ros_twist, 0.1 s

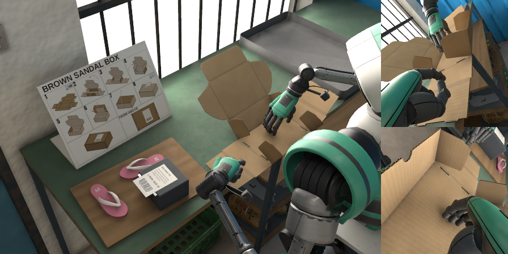R 408 -183 843, 9 -11 -99, 1 99 -11, 70, tips 15 4 125, 21 89 125, 4 90 125, -12 90 122, -27 92 108. L 350 131 841, 16 -32 -93, -36 86 -35, 0, tips 32 -78 95, 29 -110 121, 5 -40 64, -10 -38 59, -22 -37 54. Base. Camera -189 792 1867, 54 -48 -69, -66 -75 1

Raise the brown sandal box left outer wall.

right_twist: {linear: {x: 0.000, y: 0.000, z: 0.000}, angular: {x: 0.00, y: 0.00, z: 0.00}}
right_gripper: {position: 0.075}
right_thumb: {thumb_x: 0.000, thumb_y: 0.000, thumb_z: 0.000}
right_index: {index_x: 0.000, index_y: 0.000, index_z: 0.000}
right_middle: {middle_x: 0.000, middle_y: 0.000, middle_z: 0.000}
right_ring: {ring_x: 0.000, ring_y: 0.000, ring_z: 0.000}
right_little: {little_x: 0.000, little_y: 0.000, little_z: 0.000}
left_twist: {linear: {x: -0.116, y: 0.062, z: -0.056}, angular: {x: -0.33, y: -0.20, z: 0.53}}
left_gripper: {position: 0.000}
left_thumb: {thumb_x: 0.000, thumb_y: 0.000, thumb_z: 0.000}
left_index: {index_x: 0.000, index_y: 0.000, index_z: 0.000}
left_middle: {middle_x: 0.000, middle_y: 0.000, middle_z: 0.000}
left_ring: {ring_x: 0.000, ring_y: 0.000, ring_z: 0.000}
left_little: {little_x: 0.000, little_y: 0.000, little_z: 0.000}
cmd_vel: {linear: {x: 0.000, y: 0.000}, angular: {z: 0.00}}
